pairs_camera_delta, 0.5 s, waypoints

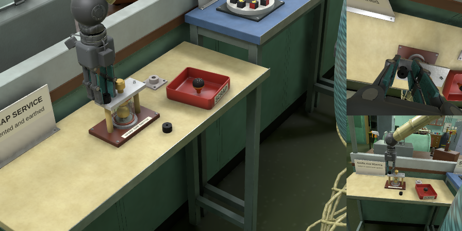R -183 -61 1470, 5 82 57, 70 -44 57, 30. Base. Camera 918, -6 -82 -58

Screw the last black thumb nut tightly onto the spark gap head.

position x=+0 y=-2 z=-1 rotation rx=-0.1 ry=+0.0 rz=-0.1 grip=-1 | base forward=+0 left=+0 turn_left=+0.0
